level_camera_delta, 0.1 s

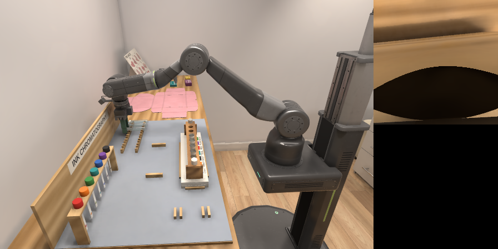R -308 502 950, 0 100 0, -2 0 100, 29. Base. Camera 539, -1 46 89, 100 3 0

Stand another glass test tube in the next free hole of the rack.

R500500500500500500471 B500500500
